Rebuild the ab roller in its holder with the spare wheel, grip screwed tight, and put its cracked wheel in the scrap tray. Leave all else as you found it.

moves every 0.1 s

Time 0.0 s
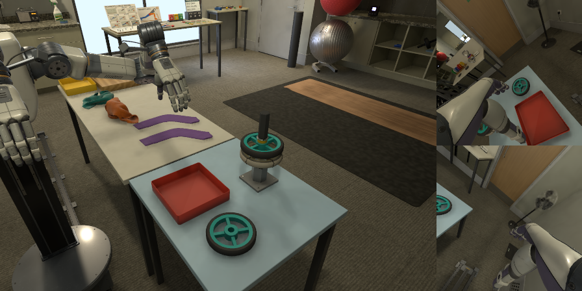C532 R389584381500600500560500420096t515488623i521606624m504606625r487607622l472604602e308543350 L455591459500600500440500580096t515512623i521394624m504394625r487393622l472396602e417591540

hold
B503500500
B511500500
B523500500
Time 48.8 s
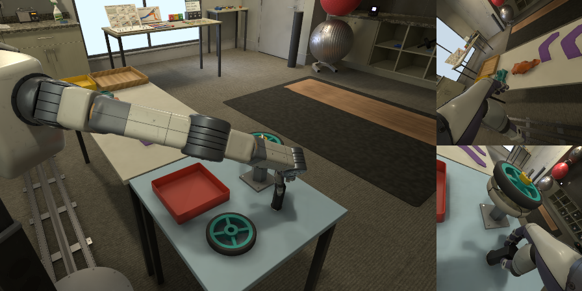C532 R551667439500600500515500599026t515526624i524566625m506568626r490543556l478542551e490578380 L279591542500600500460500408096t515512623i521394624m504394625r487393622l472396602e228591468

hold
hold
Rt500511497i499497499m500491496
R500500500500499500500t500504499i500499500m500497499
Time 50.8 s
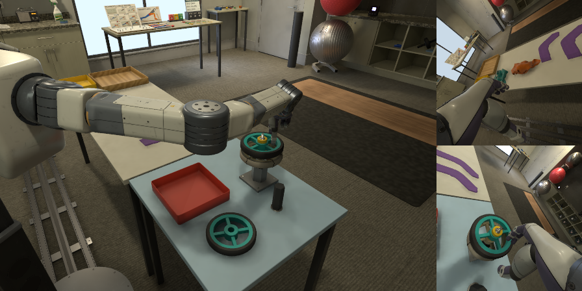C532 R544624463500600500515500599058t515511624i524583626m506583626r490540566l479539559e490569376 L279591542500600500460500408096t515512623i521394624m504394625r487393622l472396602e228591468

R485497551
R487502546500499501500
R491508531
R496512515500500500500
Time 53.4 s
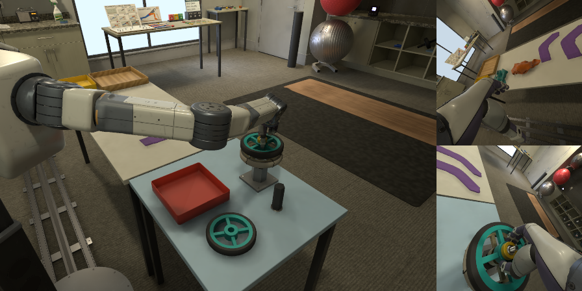C532 R539642480500600500512500599040t515520624i524575625m506575625r490540563l479539556e491577392 L279591542500600500460500408096t515512623i521394624m504394625r487393622l472396602e228591468

R500485500t504537487i498480495m499480494r500500497l500500498
R501473501t503533489i498483496m500483495r500500497l500500498
R500465500t503529492i499485497m500486496l500500498
R499463500t502525494i499487498m501488497r500501497l500501498
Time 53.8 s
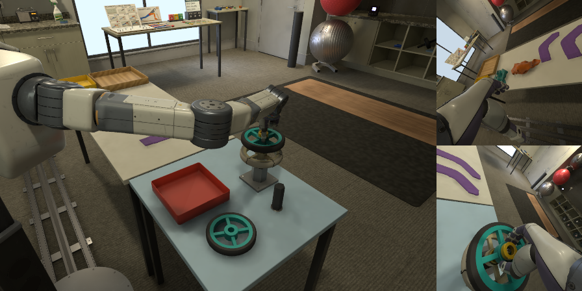C532 R539633480500600500512501599040t515520624i524575625m505575625r490540559l479540553e491574390 L280591542500600500460500408096t515512623i521394624m504394625r487393622l472396602e228591468

R499462501t501522495i499489498m501489497l500501498
R492470507t501520495
R480481519t501519496i498490498m500490497r499501499l500501499
R468491529t502521495m499489497
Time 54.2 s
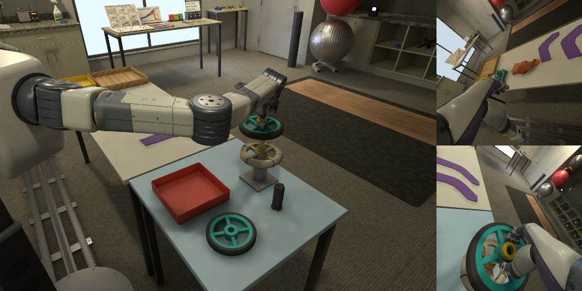C532 R536621483500600500512500599041t515519624i524575625m507575625r490541557l478541551e492571390 L280591542500600500460500408096t515512623i521394624m504394625r487393622l472396602e228591468

R461496536t502525493i498487497m499487496r499502499e501496513
R459502537t503528493i498486497m500486496
R460507537t503530492i498485497
R464519533t503531491m500485495
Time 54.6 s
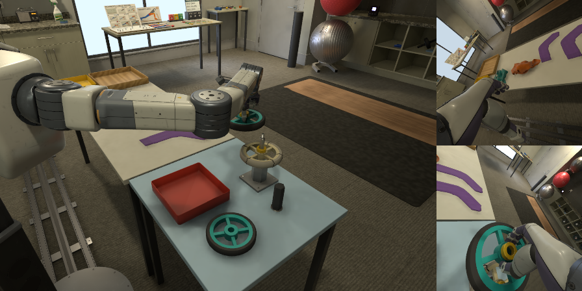C532 R520622498500600500512500599041t515519624i524575625m506574625r490543556l478542551e492571397 L279591542500600500460500408096t515512623i521394624m504394625r487393622l472396602e228591468

R469531529t503530491
R473539524t503529492m500486496
R475543522501500500500t502528492i499486497
R477545520
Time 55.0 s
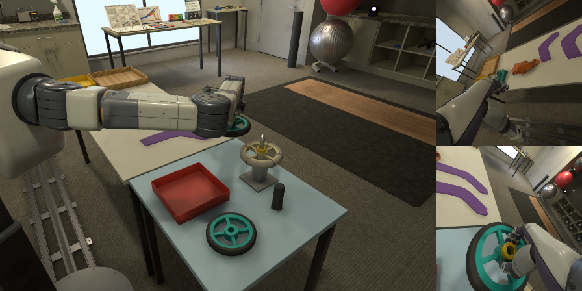C532 R508637509500600500512500599040t515519624i524575625m506574625r490543556l478542551e491577405 L279591542500600500460500408096t515512623i521394624m504394625r487393622l472396602e228591468

R479546519t502527493m499487496e494517521
R483546516t502526493i498487497m499487496e493517521
R488545512t502525493e493517519
R492545507t502525494i498488498m500488496
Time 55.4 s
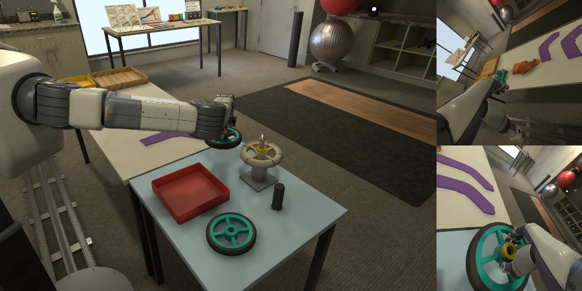C532 R501656515500600500512500599041t515519624i524575625m506575625r490543556l478542551e488584413 L279591542500600500460500408096t515512623i521394624m504394625r487393622l472396602e228591468

R496545503
R499543501
R500541500
R499534500
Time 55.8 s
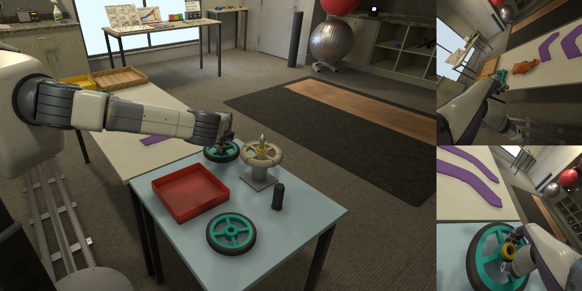C532 R500675516500600500512500599041t515519624i524575625m506575625r490543556l478542551e484593419 L279591542500600500460500408096t515512623i521394624m504394625r487393622l472396602e228591468

R500523500
R500513500
R500509499
R500506500
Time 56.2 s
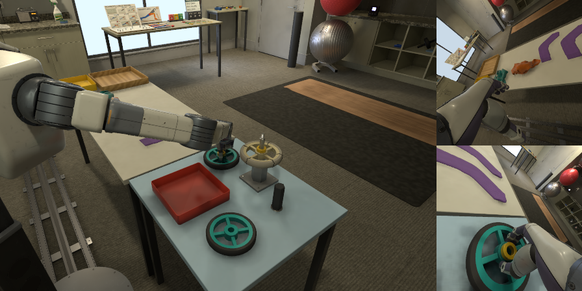C532 R500683516500600500512500599041t515519624i524575625m506575625r490543556l478542551e481598421 L279591542500600500460500408096t515512623i521394624m504394625r487393622l472396602e228591468

hold
hold
Rt502526493i498487497m500487496
hold
R500500500
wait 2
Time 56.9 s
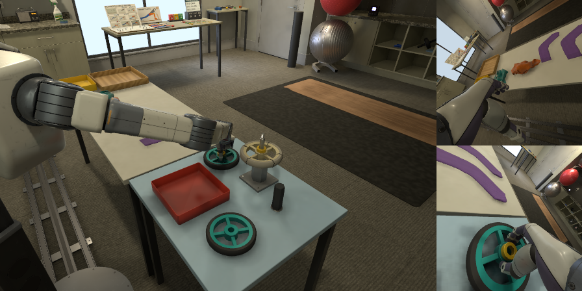C532 R500683516500600500512500599041t515519624i524575625m506574625r490543556l478542551e481598421 L279591542500600500460500408096t515512623i521394624m504394625r487393622l472396602e228591468

hold
R500499500
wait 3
Rm500488496
R500501500t501513498i499494499m500494499
R500502500500499500500t500499500i500501500m500501500
R499502500t500498500i500502500m500502500
